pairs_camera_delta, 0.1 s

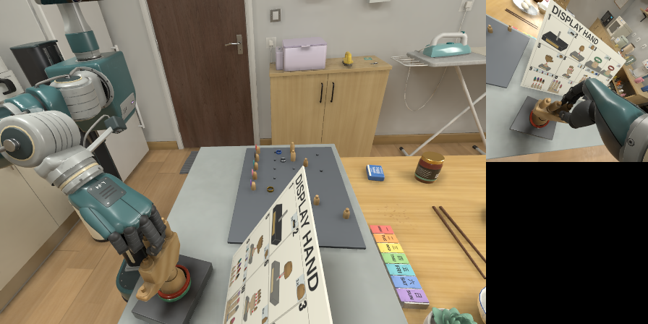R -162 136 420, 11 82 56, 89 17 -43, 9, tips 15 35 124, 24 59 126, 6 60 125, -10 43 58, -22 41 52. Base. Camera 513, -9 -83 -55

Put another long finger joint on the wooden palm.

position x=+0 y=+3 z=+2 grip=-9 thumb thumb_x=+2 thumb_y=+8 thumb_z=-2 index index_x=-1 index_y=-6 index_z=-2 middle middle_x=+0 middle_y=-2 middle_z=-1 ring ring_x=+0 ring_y=+0 ring_z=+0 little little_x=+1 little_y=+0 little_z=+0 | base forward=+0 left=+0 turn_left=+0.0
